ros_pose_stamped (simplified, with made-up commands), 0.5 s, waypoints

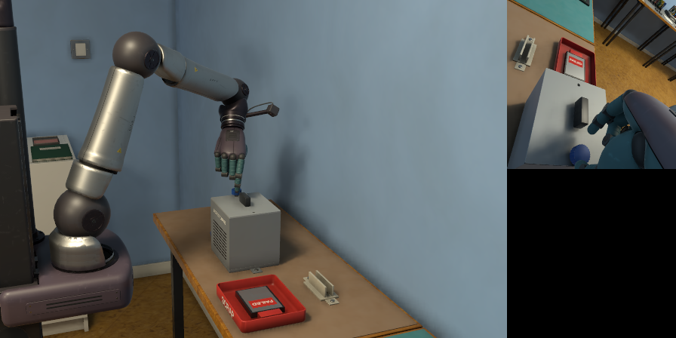R 447 109 1016, 0 0 -100, -37 -93 0, 20, tips 13 22 124, 15 73 126, 6 43 74, -10 40 66, -21 39 59. Camera -39 -1246 1493, 35 89 -29, 93 -36 1
pose: {position: {x: 0.4467, y: 0.1089, z: 1.0164}, orientation: {x: 0.982, y: -0.190, z: 0.002, w: 0.002}}
gripper: {position: 0.0204}
thumb: {thumb_x: 0.0132, thumb_y: 0.0225, thumb_z: 0.1244}
index: {index_x: 0.0148, index_y: 0.0727, index_z: 0.1261}
middle: {middle_x: 0.0058, middle_y: 0.0430, middle_z: 0.0737}
ring: {ring_x: -0.0095, ring_y: 0.0401, ring_z: 0.0658}
little: {little_x: -0.0215, little_y: 0.0388, little_z: 0.0593}

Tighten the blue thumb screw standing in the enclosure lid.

pose: {position: {x: 0.4458, y: 0.1249, z: 1.0254}, orientation: {x: 0.998, y: 0.067, z: -0.001, w: -0.002}}
gripper: {position: 0.0173}
thumb: {thumb_x: 0.0146, thumb_y: 0.0239, thumb_z: 0.1246}
index: {index_x: 0.0147, index_y: 0.0695, index_z: 0.1254}
middle: {middle_x: 0.0058, middle_y: 0.0430, middle_z: 0.0733}
ring: {ring_x: -0.0095, ring_y: 0.0402, ring_z: 0.0656}
little: {little_x: -0.0210, little_y: 0.0388, little_z: 0.0598}
